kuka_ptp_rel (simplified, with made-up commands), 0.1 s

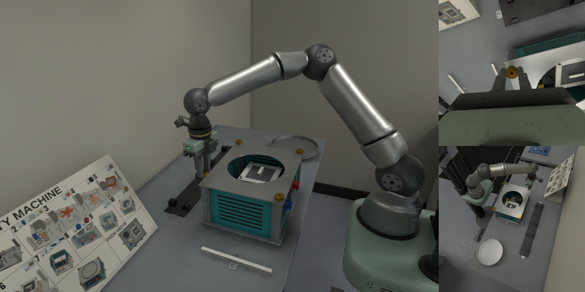R joints 22 40 59 87 -35 73 51, 570 152 218, 0 0 -100, -16 -99 0, 25. Torso joints 510. Base. Camera 181 789 671, 41 -80 -44, -90 -44 -5

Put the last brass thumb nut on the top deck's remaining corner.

PTP_REL {A1 -0.06, A2 0.12, A3 -0.13, A4 0.08, A5 -0.08, A6 -0.18, A7 0.03}
GRIP(0.0)
